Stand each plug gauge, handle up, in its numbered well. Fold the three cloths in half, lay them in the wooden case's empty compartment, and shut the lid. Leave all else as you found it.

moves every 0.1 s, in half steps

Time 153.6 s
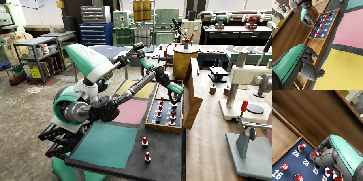C528 R553633460502600499600498493002t516534624i516557625m507545563r490543556l478542551e463609411 L513623527500600499441501581025t515481625i515425625m507456574r490460566l479461559e468620611

hold
R498502500
R498502500
R498504500
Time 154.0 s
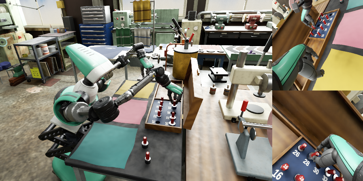C528 R553634460502600499600498493002t516534624i516557625m507545563r490543556l478542551e463610410 L513623527500600499441501581025t515481625i515425625m507456574r490460566l479461559e468620611

R500504500
R500504500
R498506500
R498508500
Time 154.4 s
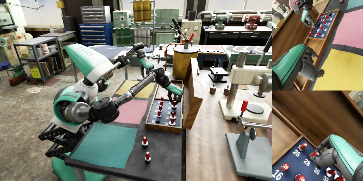C528 R553636460502600499600498493002t516534624i516557625m507545563r490543556l478542551e463610410 L513623527500600499441501581025t515481625i515425625m507456574r490460566l479461559e468620611

R500508500
R500506500
R498504500
R498502500
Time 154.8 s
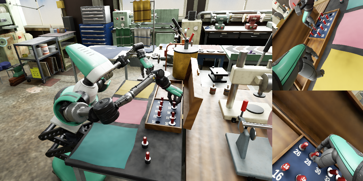C528 R553637460502600499600498493002t516533624i516557625m507545563r490543556l478542551e463611410 L513623527500600499441501581025t515481625i515425625m507456574r490460566l479461559e468620611

R500502500
R500504500
hold
R500498500
hold
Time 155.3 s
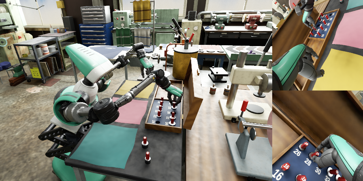C528 R553637460502600499600498493002t516534624i516557625m507545563r490543556l478542551e463611410 L513623527500600499441501581025t515481625i515425625m507456574r490460566l479461559e468620611

hold
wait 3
R498500500t503515496i502486495
Rt501506498i501494498
Rt500499500i500501500
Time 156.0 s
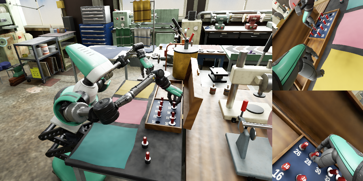C528 R552637460502600499600498493003t516533624i516557626m507545563r490543556l478542551e463611409 L513623527500600499441501581025t515481625i515425625m507456574r490460566l479461559e468620611

Rt500499500
Rt500498500i500502500
Rt500498500i500502500
Rt500496500i499505500m500500501
Rt500495500i499507500m500500502r500499502l500499501
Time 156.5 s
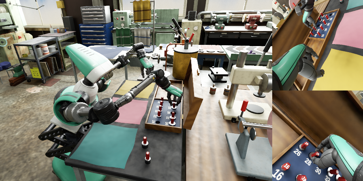C528 R552637460502600499600498493010t516529624i516562626m507545563r490543556l478542551e463611410 L513623527500600499441501581025t515481625i515425625m507456574r490460566l479461559e468620611

Rt500497500m500498507r500498506l501498505
Rt499500500m500498508r500498504l501498504
Rm500500505r500499506l501498506
R500494500t500496500i500505500m499501504r500499505
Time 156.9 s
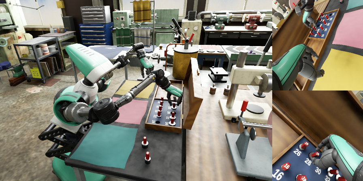C528 R552637460502600499600498493013t515527624i516566626m507544570r490541561l478539555e463611410 L513623527500600499441501581025t515481625i515425625m507456574r490460566l479461559e468620611

R500486500t500495500m499500502r500499505l500500504
R500476500m500499503r500500502
R498470500i499502500m500500502r500500501
R496464499m500500502
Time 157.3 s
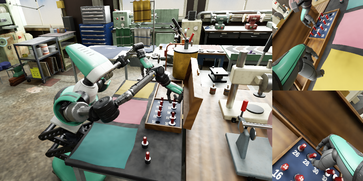C528 R552632460501600499600498493020t515523624i515571626m506544574r490540566l478539559e463610411 L513623527500600499441501581025t515481625i515425625m507456574r490460566l479461559e468620611

R495462493l501500500
R487466480500502500500
R476474463
R463484447500504500500
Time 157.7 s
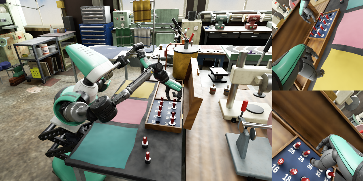C528 R549626454502600499600498492020t515522624i515572626m506544574r490540566l479539559e461608409 L513623527500600499441501581025t515481625i515425625m507456574r490460566l479461559e468620611

R455494436500504500500e458500444
R450500431500504500500
R450500429500504502500
R450502429500504502500
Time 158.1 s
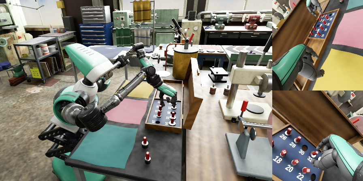C528 R538626440502600500599498488020t515522624i515572626m506544574r490540566l479539559e451609396 L513623527500600499441501581025t515481625i515425625m507456574r490460566l479461559e467619611

R452500429500504502500
R449500427500504502500
R449498427500504502500e443510459
R450500429500506502500
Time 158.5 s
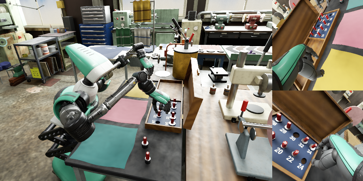C528 R527626424501600500599499485020t515522624i515572626m506544574r490540566l479539559e440613386 L513623527500600499441501581025t515481625i515425625m507456574r490460566l479461559e467620611

R450498429
R450498429498504500500
R450500429498504502500
R450500429500504502500
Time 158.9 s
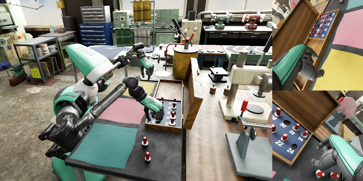C528 R516626409501600500598499482020t515522624i515572626m506544574r490540566l479539559e428618379 L513623527500600499441501581025t515481625i515425625m507456574r490460566l479461559e468620611

R452500431500504502500
R455502435500504500500
R460506442500504500500
R468516457500504502500
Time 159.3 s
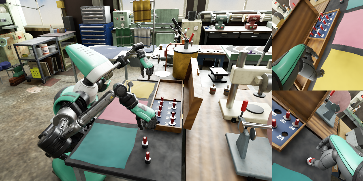C528 R507628396501600500598499479020t515522624i515572626m506544574r490540566l479539559e416623375 L513623527500600499441501581025t515481625i515425625m507456574r490460566l479461559e468620611

R479526473
R489534486
R497538494
R500536498
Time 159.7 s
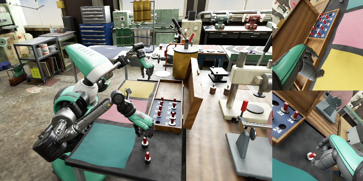C528 R505635393500600500598500478020t515522624i515572626m506544574r490540566l479539559e411626374 L513623527500600499441501581025t515481625i515425625m507456574r490460566l479461559e468620611

R500530500
R500522500
R498514500
R500506502
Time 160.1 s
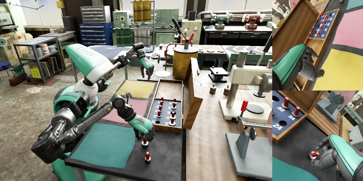C528 R505640393500600500598500478020t515522624i515572626m506544574r490540566l479539559e409628373 L513623527500600499441501581025t515481625i515425625m507456574r490460566l479461559e468620611

R500502500
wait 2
Rt500502500i500497500
R502498498t500505500i500494500
Ri500494500
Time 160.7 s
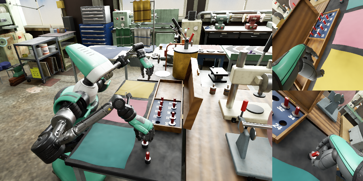C528 R505640393500600500598500478017t515524624i515569626m506544574r490540566l479539559e409628373 L513623527500600499441501581025t515481625i515425625m507456574r490460566l479461559e468620611

Rt500505500i500493500
R500500500t500504500i500493500
Rt500504500i501493500
Rt500504500i501493500
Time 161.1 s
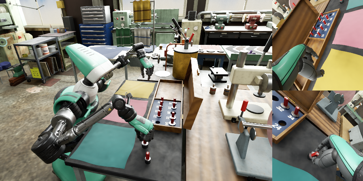C528 R506640393500600500598500478007t515530624i515561626m506544574r490540566l479539559e409628373 L513623527500600499441501581025t515481625i515425625m507456574r490460566l479461559e468620611

Rt500504500i501493500
Rt500504500
Rt500503499i500495498
Rt501509497i502489496m500500498r500500498l500500499
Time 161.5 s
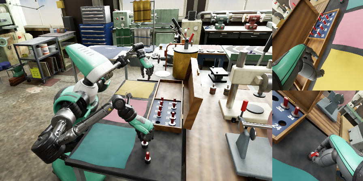C528 R506640393500600500598500478004t515532625i516557627m506544574r490540566l479539559e409628373 L513623527500600499441501581025t515481625i515425625m507456574r490460566l479461559e468620611

Rt502516495i503483493m500500497r500500497l500500497
Rt502518494i503482493m500500497
Rt502518494i503482493m500500497r500500497l501500497
Rm500500497r500500497
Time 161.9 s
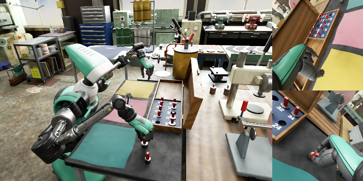C528 R506640393500600500598500478002t515533624i516556626m506544571r490540563l479539556e409628373 L513623527500600499441501581025t515481625i515425625m507456574r490460566l479461559e468620611

Rm500500497l501501498
Rm500500497r500500497l500500498
hold
Rm500500497r500501497l500500498
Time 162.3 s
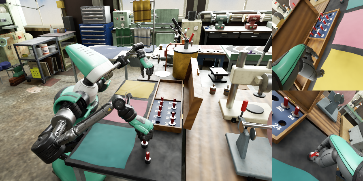C528 R506640393500600500598500478002t515533624i516556626m506544567r490540559l479540554e409628373 L513623527500600499441501581025t515481625i515425625m507456574r490460566l479461559e468620611

R500492500
R498482500m500500497r500501498l500501498
R498472500
R500464500m500501498r500501499l500501499e509486505
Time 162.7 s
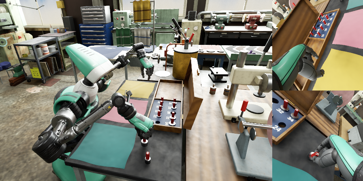C528 R506636393500600500598500478002t515533624i516556626m506544564r490541557l478541551e410627374 L513623527500600499441501581025t515481625i515425625m507456574r490460566l479461559e468620611

R500452500e513480504
R500444502e519478505
R506442509m500500499r499501499l500501500e528476508
R511444516e534472511
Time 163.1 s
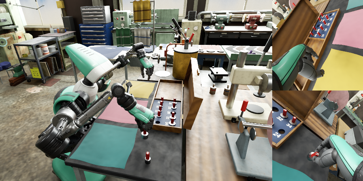C528 R506625394500600500598500479003t515533624i516556626m506545563r490542556l478542551e415623375 L513623527500600499441501581025t515481625i515425625m507456574r490460566l479461559e468620611

R524458533
R538472548
R549486563
R552496568500502498500
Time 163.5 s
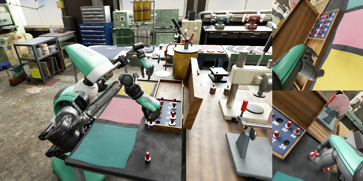C528 R515620405500600500598500478003t515533624i516556626m506545563r489542556l478542551e425617378 L513623527500600499441501581025t515481625i515425625m507456574r490460566l479461559e468620611

R554500570
R554498572e554472532
R554498572
R554498570
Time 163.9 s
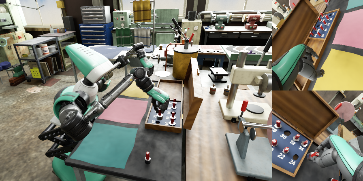C528 R527620420500600500597500478003t515533624i516556626m506545563r489542556l478542551e437611385 L513623527500600499441501581025t515481625i515425625m507456574r490460566l479461559e468620611

R554500570
R554498572
R554498572
R554498570500502498500e550480557
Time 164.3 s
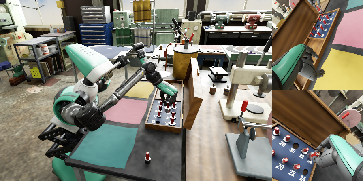C528 R539620435500600500597500477003t515533624i516556626m506545563r489542556l478542551e450608396 L513623527500600499441500581025t515481625i515425625m507456574r490460566l479461559e468620611

R552502566e542480556
R547504561
R534514547t504518494r500501500
R523526531
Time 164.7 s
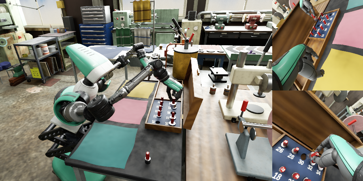C528 R548622446500600500597500477003t515533624i516556626m506545563r490543556l478542551e459605407 L513623527500600499441501581025t515481625i515425625m507456574r490460566l479461559e468620611

R512532514
R503536506
R498534502
R498528500
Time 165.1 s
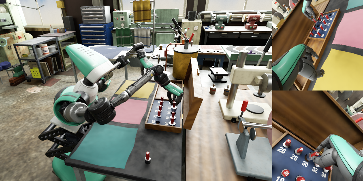C528 R550630448501600500597499477003t516533624i516556626m506545563r490543556l478542551e460608406 L513623527500600499441501581025t515481625i515425625m507456574r490460566l479461559e468620611

R500520500
R500514500
hold
hold
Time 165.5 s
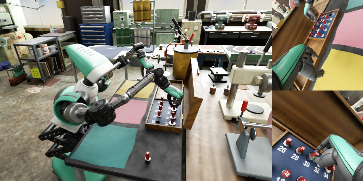C528 R550633448501600500597499477003t516533624i516556626m506545563r490543556l478542551e460610405 L513623527500600499441501581025t515481625i515425625m507456574r490460566l479461559e468620611

R498498500
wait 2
R496500499
R496502499500500498500
hold
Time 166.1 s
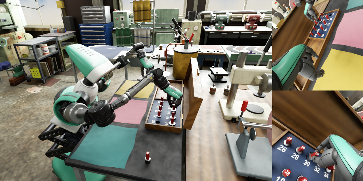C528 R549633448502600500597498477003t516533624i516556626m506545563r490543556l478542551e459610404 L513623527500600499441501581025t515481625i515425625m507456574r490460566l479461559e468620611

R498500500
R498502500
Rt502518494
R500502500
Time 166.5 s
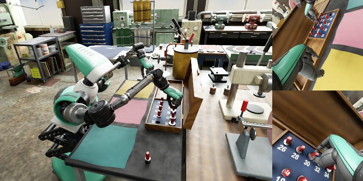C528 R549634448502600500597498477003t516533624i516556626m506545563r490543556l478542551e459611404 L513623527500600499441501581025t515481625i515425625m507456574r490460566l479461559e468620611

R500504500
R498506500
R498506500
R498506500
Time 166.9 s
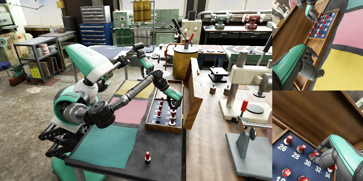C528 R549636448502600499597498477003t516533624i516556626m506545563r490543556l478542551e459611404 L513623527500600499441501581025t515481625i515425625m507456574r490460566l479461559e468620611

R500508500
R500506500
R498504500
R498502500
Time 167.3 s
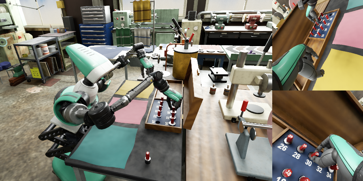C528 R549637448502600500597498477003t516533624i516556626m506545563r490543556l478542551e459612403 L513623527500600499441501581025t515481625i515425625m507456574r490460566l479461559e468620611

R498502500
R500502500
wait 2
R498502500t501513496i502487495
Rt500505499i500495499
Rt500499500i500501500
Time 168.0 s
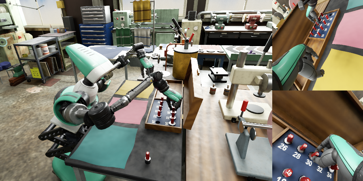C528 R549637448502600500597498477003t515532624i516557626m506545563r490543556l478542551e459612403 L513623527500600499441501581025t515481625i515425625m507456574r490460566l479461559e468620611

Rt500498500i500501500
Rt500498500i500501500
Rt500498500i500502500
Rt500495500i499507499m500500502r500499501l500499501
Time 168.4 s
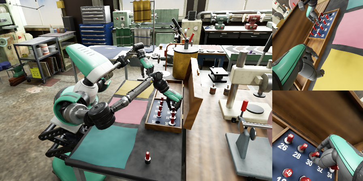C528 R549638448502600500597498477007t515530624i516559626m506545563r490543556l478542551e459613403 L513623527500600499441501581025t515481625i515425625m507456574r490460566l479461559e468620611

R500498500t500494500i499509499r500500503l500500503
Rt500497500i499507499m500499507r500499504l500499504
Rt500501500m500499504r501497505l501498506
Rt500499500i500503500m500499507r500497504l501498504
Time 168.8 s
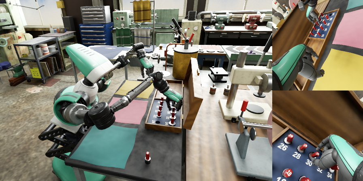C528 R549638448502600500597498477014t515526624i515567625m506544568r490540561l478540557e459613403 L513623527500600499441501581025t515481625i515425625m507456574r490460566l479461559e468620611

R498492500t500496500i500504500m500500505r500498504l501500502e498490500
R498484500t500496500m500500505r500500502l500500502
R498472500r500500502
R500468498
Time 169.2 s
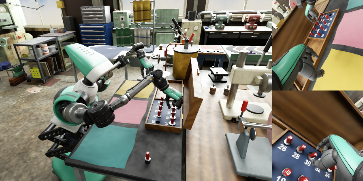C528 R549634448502600500597498477019t515523624i515571625m506543574r490539565l478540559e459611404 L513623527500600499441501581025t515481625i515425625m507456574r490460566l479461559e467620611

R499462494r500501502l501499501
R494462489
R483468472
R474478454
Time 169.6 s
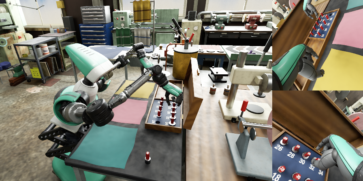C528 R547627443502600499597498477020t515522624i515571625m506543574r490540566l479539560e458609403 L513623527500600499441501581025t515481625i515425625m507456574r490460566l479461559e467620611

R465488437e462504456
R459496426500502502500e453508449
R456500420e449512448
R454498420e449514452
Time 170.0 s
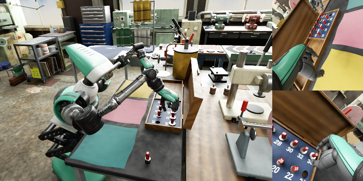C528 R538626428501600500597499476020t515522624i515571625m506543574r490540566l479539560e448610393 L513623527500600499441501581025t515481625i515425625m507456574r490460566l479461559e468620611

R454498420e446516454
R456500420
R456500420
R456500420
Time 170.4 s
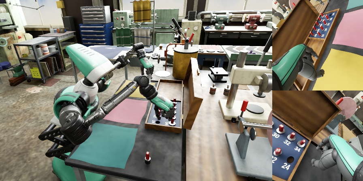C528 R529626411501600500597499476020t515522624i515571625m506543574r490540566l479539560e437615384 L513623527500600499441501581025t515481625i515425625m507456574r490460566l479461559e468620611

R456500420
R456500420500502502500
R456500420e448514478
R456498420
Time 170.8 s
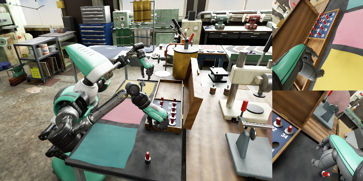C528 R519627393501600500597499475020t515522624i515571625m506543574r490540566l479539560e426619378 L513623527500600499441501581025t515481625i515425625m507456574r490460566l479461559e468620611

R454498420
R457502422
R460504428
R465506437
